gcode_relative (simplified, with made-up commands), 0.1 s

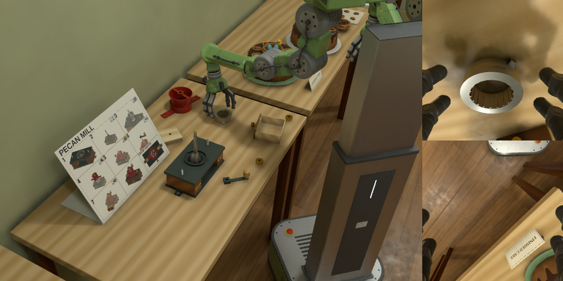R 342 -186 1082, 0 0 -100, 0 100 0, 126, tips 18 -74 147, 18 74 147, -18 74 147, -18 -74 147. L 401 425 857, -26 -12 -96, 40 -92 0, 95, tips 18 56 147, 18 -55 147, -18 -56 147, -18 56 147. Base. Camera -1205 864 2078, 74 -18 -64, -23 -97 1

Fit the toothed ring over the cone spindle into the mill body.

T2 G91 G1 X-0.1 Y0.5 Z-1.6 A0.0 B0.0 C0.0 S95.7
